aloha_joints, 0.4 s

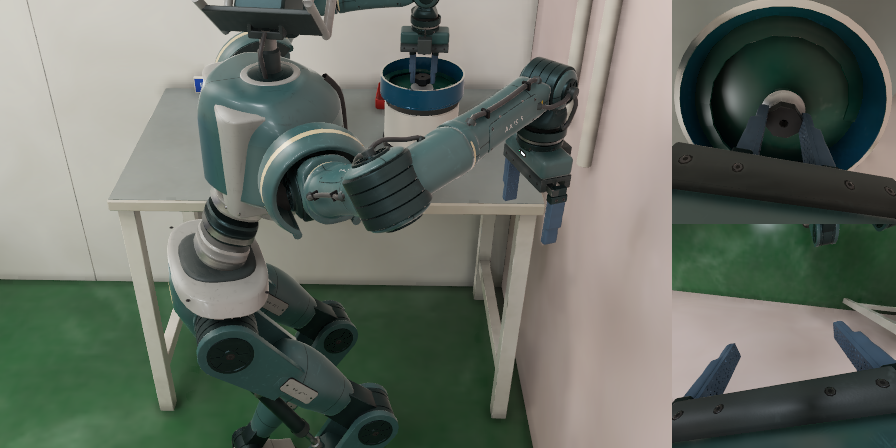R joints 4 119 16 113 124 -95 28, 331 -374 315, 0 0 -100, 0 100 0, 110. L joints 101 65 -94 90 95 -96 -87, 476 391 184, 0 1 -100, 93 -38 0, 36. Torso joints 294. Base. Camera -213 -1224 977, 23 79 -57, 96 -29 -2
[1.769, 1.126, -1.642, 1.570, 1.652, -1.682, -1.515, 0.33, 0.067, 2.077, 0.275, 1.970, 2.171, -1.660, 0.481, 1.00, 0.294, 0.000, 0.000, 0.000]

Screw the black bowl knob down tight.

[1.768, 1.126, -1.640, 1.570, 1.651, -1.682, -1.528, 0.45, 0.066, 2.077, 0.275, 1.969, 2.171, -1.660, 0.481, 1.00, 0.294, 0.000, 0.000, 0.000]
